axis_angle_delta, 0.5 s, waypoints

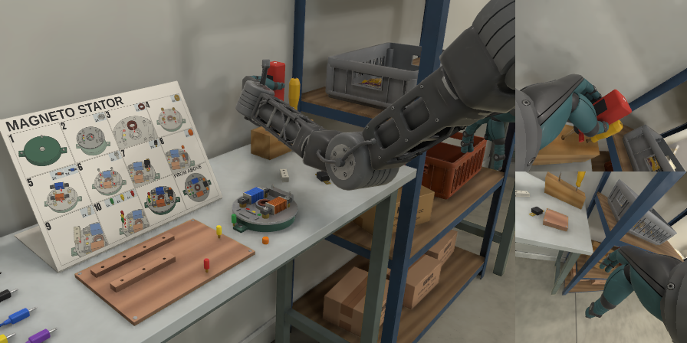R 383 -31 108, 0 0 -100, 100 0 0, 86, tips 15 -4 125, 24 97 125, 6 98 125, -10 40 66. L 776 337 200, 54 -83 -11, -83 -55 5, 36, tips 11 -23 123, 21 -73 126, 4 -75 127, -12 -76 122. Base. Camera -473 733 529, 88 -25 -41, -27 -96 1

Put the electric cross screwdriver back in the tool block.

right position: 0.1 0.0 0.0; gripper: 8.6; thumb: 0.0 0.0 0.0; index: 0.1 0.0 0.0; middle: 0.0 0.0 0.0; ring: 0.0 0.0 0.0
left position: 0.1 0.1 -2.6; gripper: 2.1; thumb: 0.4 -3.5 -1.3; index: 0.0 2.1 -0.5; middle: 0.0 1.2 -0.3; ring: 0.0 0.5 -0.1
base: 0.0 0.0 0.0
